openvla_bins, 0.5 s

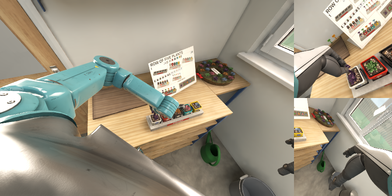R 429 177 321, 0 62 79, 77 -50 40, 96, tips 15 -12 123, 21 106 124, 4 106 125. L 46 75 622, 0 61 79, 43 71 -55, 0, tips 15 -39 124, 20 -50 125, 4 -52 125. Base. Head 32 52. Camera 655, 0 -62 -78

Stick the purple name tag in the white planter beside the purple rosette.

128 128 128 128 128 128 255 128 128 128 128 128 128 128 128 128 128 129 129 128 128 128 0 127 136 131 128 121 131 128 126 129 128 128 128 128 128
